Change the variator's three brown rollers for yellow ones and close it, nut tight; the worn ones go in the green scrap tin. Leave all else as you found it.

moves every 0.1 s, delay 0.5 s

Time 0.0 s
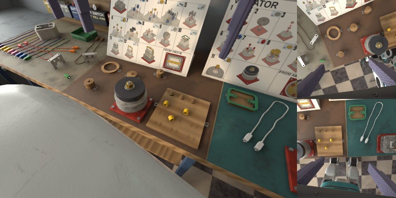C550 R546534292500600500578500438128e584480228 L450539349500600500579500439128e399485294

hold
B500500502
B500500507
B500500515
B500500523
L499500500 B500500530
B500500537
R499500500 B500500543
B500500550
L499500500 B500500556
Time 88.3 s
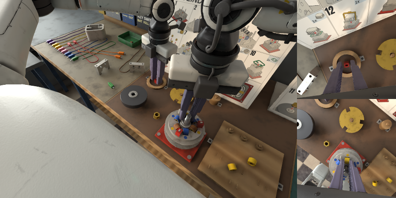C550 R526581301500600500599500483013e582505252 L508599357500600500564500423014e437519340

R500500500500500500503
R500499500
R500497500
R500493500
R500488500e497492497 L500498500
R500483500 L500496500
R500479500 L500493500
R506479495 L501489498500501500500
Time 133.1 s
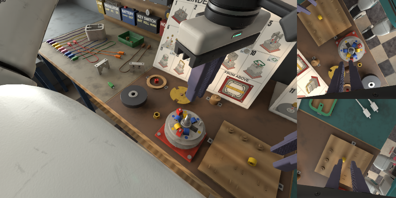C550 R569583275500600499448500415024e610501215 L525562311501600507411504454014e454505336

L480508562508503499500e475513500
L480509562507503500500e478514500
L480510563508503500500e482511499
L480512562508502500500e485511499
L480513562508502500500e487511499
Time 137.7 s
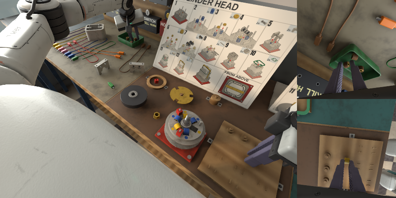C550 R568595278500600500432500427013e610504219 L481596442507585553404520481021e437534342

R459464518500497500500e473481525 L513490442489501502500
R452467520500497500500e468482529 L515494439488501502500e488489495
R450473521500497500500e466486531 L517497439488501502500
R451479522e465489530 L519498439488501502500
R457487519500498501500e468494526 L520500439488501502500
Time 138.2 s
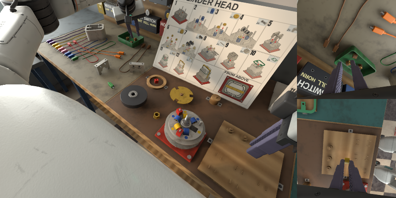C550 R560580281500600500433500426013e604497223 L483586428506589545404517480024e430529340

R467496514 L521502439487502502500
R480504509 L522504439487502502500
R492510504501499500500 L523507439488501502500
R499512501 L523509443488501502500
R500509500 L522511449489501502500
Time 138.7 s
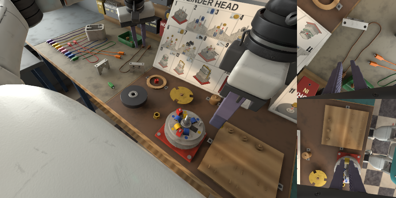C550 R534567292500600499437500422013e586490239 L493584395504596527403509479024e426525338

R500505500 L520512460491501501500e514499503
L515512473494501500500
L509511485496501500500
L505510493
L502507499
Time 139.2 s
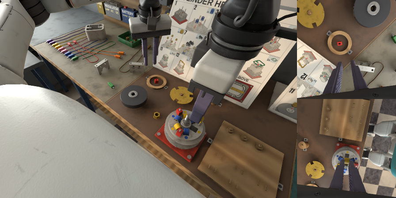C550 R529571295500600500438500422013e582491243 L504588365500600506402501480024e432525340

hold
hold
hold
R500502500 L499503500
R500505499 L499507500
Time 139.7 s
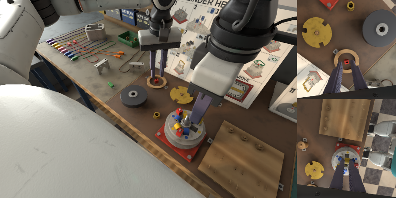C550 R529571295500600500438500422013e582491243 L509593357500600500402500481024e436525341

R500509499 L499511500
R500511500500501501500 L500512500
R500513500 L500510500
R500514500500500500500 L500507500
R500513500
R500510500
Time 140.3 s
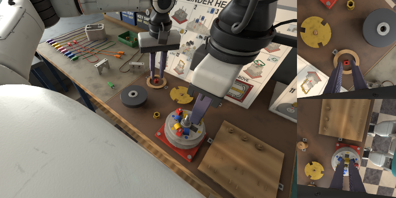C550 R529573294500600500438500422013e582492243 L508596357500600500402500481024e435527341

R500506500
R500504500
hold
hold
R500500500 L500500500500500500486
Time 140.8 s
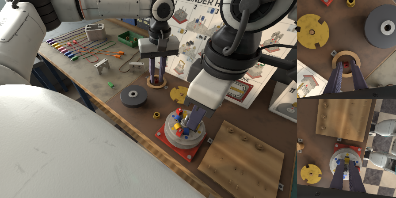C550 R529580294500600500438500422013e583495245 L508599357500600500402500481024e435528341

hold
hold
hold
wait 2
L500500500500500500496
hold
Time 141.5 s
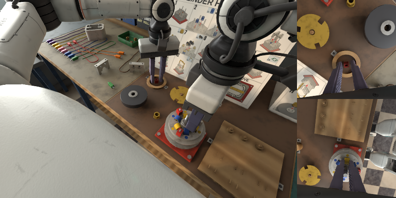C550 R529581294500600500438500422013e583495245 L508599357500600500402500481024e435528341

hold
R500500500500500500510
R500500500500500500503
R500499500 L500499500
R500497500 L500498500
R500492500 L500496500
R500488500 L500494500
R500483500 L502490498500501500500
R500478500 L505485494500502500500
R506479496500500500540 L511480486500504500500
